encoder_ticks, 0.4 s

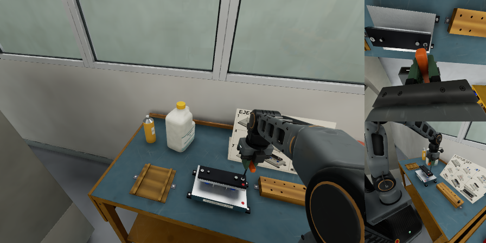R joints -1 5 110 0 65 170, 444 8 217, 0 0 -100, 20 -98 0, 15. Torso joints 424. Base. Camera 26 181 687, 79 14 -59, 17 -99 0
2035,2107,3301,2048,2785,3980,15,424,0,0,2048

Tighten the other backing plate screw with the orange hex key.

2035,2103,3294,2048,2796,3907,0,424,0,0,2048
